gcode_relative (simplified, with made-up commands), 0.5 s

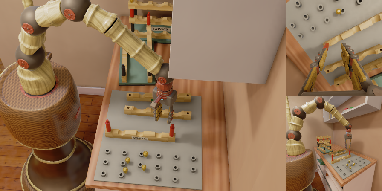R 657 -83 180, 2 0 -100, -95 33 -2, 42. Base. Camera 780 -1079 1484, -14 64 -76, 98 21 -1

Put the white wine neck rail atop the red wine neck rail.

G91 G1 X-35.6 Y-4.5 Z-26.7 A0.3 B0.0 C-20.4 S41.9
